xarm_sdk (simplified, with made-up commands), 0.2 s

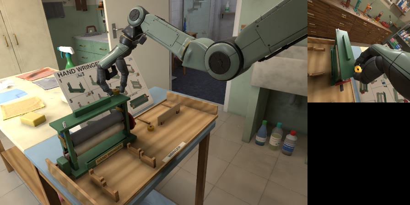R 552 -497 991, -3 7 -100, 100 -2 -3, 21, tips 19 35 148, 31 74 150, 8 76 150, -14 52 67. Base. Camera 540 224 1282, -16 -88 -45, -98 20 -4
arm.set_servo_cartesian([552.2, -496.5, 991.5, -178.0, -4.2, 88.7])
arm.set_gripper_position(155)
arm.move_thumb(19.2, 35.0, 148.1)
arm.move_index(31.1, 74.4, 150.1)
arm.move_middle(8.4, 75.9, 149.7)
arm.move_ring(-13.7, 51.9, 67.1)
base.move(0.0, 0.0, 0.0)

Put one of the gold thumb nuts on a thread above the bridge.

arm.set_servo_cartesian([551.9, -496.2, 991.8, -178.0, -4.2, 88.7])
arm.set_gripper_position(165)
arm.move_thumb(19.4, 34.4, 147.9)
arm.move_index(30.9, 75.3, 150.2)
arm.move_middle(8.4, 76.7, 149.7)
arm.move_ring(-13.7, 52.0, 67.0)
